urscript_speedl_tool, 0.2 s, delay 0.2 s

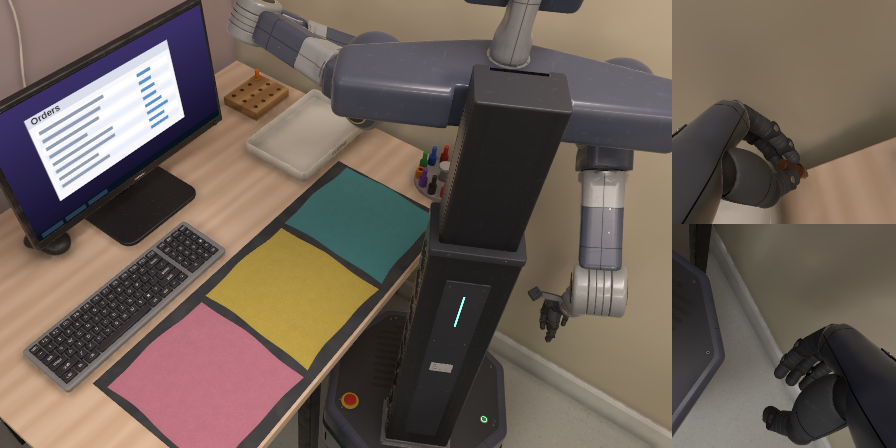R 588 1340 855, -4 96 -29, 12 30 95, 30, tips 15 24 125, 21 69 125, 4 69 125, -12 70 122, -28 72 109. L 201 986 1285, 2 100 3, -44 4 -90, 3, tips 15 -38 124, 23 -56 125, 5 -56 126, -10 -43 56, -22 -42 51. Base. Camera 1843, 3 74 67, 100 -4 0

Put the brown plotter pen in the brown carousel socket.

speedl(in_tool([0.000, 0.000, 0.000, 0.00, 0.00, 0.00]), a=5) # right
rq_move(177) # right
set_thumb([0.000, 0.000, 0.000]) # right
set_index([0.000, 0.000, 0.000]) # right
set_middle([0.000, 0.000, 0.000]) # right
set_ring([0.000, 0.000, 0.000]) # right
set_little([0.000, 0.000, 0.000]) # right
speedl(in_tool([0.204, -0.026, 0.004, -0.02, 0.01, 0.54]), a=5) # left
rq_move(255) # left
set_thumb([0.000, 0.000, 0.000]) # left
set_index([0.000, 0.000, 0.000]) # left
set_middle([0.000, 0.000, 0.000]) # left
set_ring([0.000, 0.000, 0.000]) # left
set_little([0.000, 0.000, 0.000]) # left
set_base([0.000, 0.000, 0.00])
